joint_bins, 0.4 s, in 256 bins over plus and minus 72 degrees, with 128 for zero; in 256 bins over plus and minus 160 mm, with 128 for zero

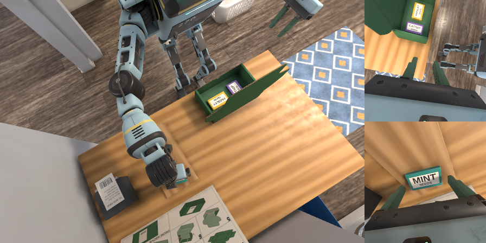R joints 122 36 -79 39 -101 88 -162, 702 -446 896, 16 -3 -99, 26 97 1, 109. L joints 125 55 -62 117 -63 88 -20, 427 165 1050, 1 -50 -87, -100 -2 1, 40. Torso joints 334. Base. Camera 704 -348 1581, -26 6 -96, 49 87 -8

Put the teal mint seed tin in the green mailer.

125 128 128 128 128 125 128 253 128 128 128 128 128 128 128 92 128 128 128 128
